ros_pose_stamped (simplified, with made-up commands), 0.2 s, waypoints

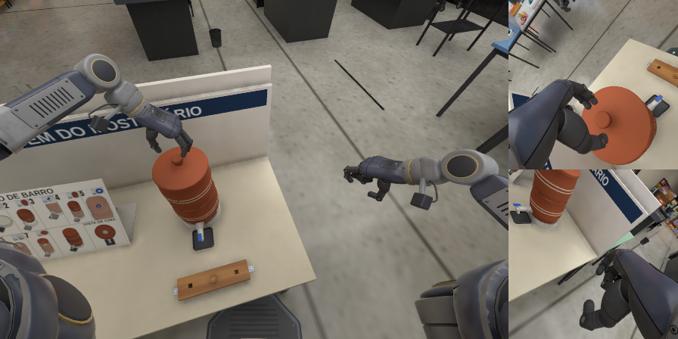R 414 -299 362, 2 7 -100, 69 72 7, 29, tips 16 16 107, 16 78 108, 6 43 74, -10 40 66, -21 39 60. L 506 239 423, 1 14 -99, 0 99 14, 53, tips 15 -13 124, 23 -81 125, 7 -81 125, -10 -41 66, -21 -39 59. Base. Head 0 54. Camera 107 -1 883, 58 0 -81, 0 -100 0
right_pose: {position: {x: 0.4144, y: -0.2986, z: 0.3618}, orientation: {x: -0.371, y: -0.928, z: -0.037, w: 0.003}}
right_gripper: {position: 0.0295}
right_thumb: {thumb_x: 0.0159, thumb_y: 0.0161, thumb_z: 0.1071}
right_index: {index_x: 0.0163, index_y: 0.0777, index_z: 0.1081}
right_middle: {middle_x: 0.0061, middle_y: 0.0434, middle_z: 0.0744}
right_ring: {ring_x: -0.0096, ring_y: 0.0403, ring_z: 0.0658}
right_little: {little_x: -0.0214, little_y: 0.0389, little_z: 0.0597}
left_pose: {position: {x: 0.5057, y: 0.2387, z: 0.4232}, orientation: {x: 0.002, y: 0.997, z: 0.073, w: 0.006}}
left_gripper: {position: 0.0527}
left_thumb: {thumb_x: 0.0150, thumb_y: -0.0133, thumb_z: 0.1243}
left_index: {index_x: 0.0233, index_y: -0.0815, index_z: 0.1252}
left_middle: {middle_x: 0.0066, middle_y: -0.0806, middle_z: 0.1250}
left_ring: {ring_x: -0.0096, ring_y: -0.0405, ring_z: 0.0656}
left_little: {little_x: -0.0213, little_y: -0.0392, little_z: 0.0588}
base: {forward: 0.0000, left: 0.0000, turn_left: 0.000}
head: {pan: 0.000, tilt: 0.944}

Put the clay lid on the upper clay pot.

right_pose: {position: {x: 0.4143, y: -0.2986, z: 0.3619}, orientation: {x: -0.371, y: -0.928, z: -0.036, w: 0.002}}
right_gripper: {position: 0.0293}
right_thumb: {thumb_x: 0.0163, thumb_y: 0.0160, thumb_z: 0.1070}
right_index: {index_x: 0.0168, index_y: 0.0777, index_z: 0.1083}
right_middle: {middle_x: 0.0061, middle_y: 0.0435, middle_z: 0.0737}
right_little: {little_x: -0.0208, little_y: 0.0396, little_z: 0.0590}
left_pose: {position: {x: 0.4748, y: 0.2555, z: 0.4277}, orientation: {x: 0.000, y: 0.998, z: 0.060, w: 0.027}}
left_gripper: {position: 0.0928}
left_thumb: {thumb_x: 0.0150, thumb_y: 0.0097, thumb_z: 0.1233}
left_index: {index_x: 0.0233, index_y: -0.1045, index_z: 0.1242}
left_middle: {middle_x: 0.0066, middle_y: -0.1057, middle_z: 0.1250}
left_ring: {ring_x: -0.0097, ring_y: -0.0402, ring_z: 0.0653}
left_little: {little_x: -0.0213, little_y: -0.0392, little_z: 0.0598}
